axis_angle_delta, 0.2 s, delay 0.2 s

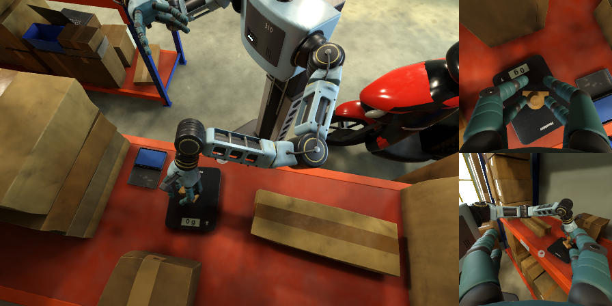R 425 -59 343, -13 98 -17, 99 13 1, 112, tips 19 -66 131, 19 66 131, -19 66 131, -19 -66 131. L 621 286 125, 43 19 -88, 40 -92 -1, 21, tips 19 19 131, 19 -19 131, -19 -21 131, -19 21 131. Camera 581 489 771, -22 -33 -92, -83 56 0

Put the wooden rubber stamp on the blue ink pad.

right position: 0.0 0.0 0.0
left position: 0.9 -4.2 -0.1; rotation: 0.21 -0.64 0.74 2.0; gripper: 2.2; thumb: 0.0 0.0 0.0; index: 0.0 0.0 0.0; middle: 0.0 0.8 -0.2; ring: 0.0 -0.9 -0.2
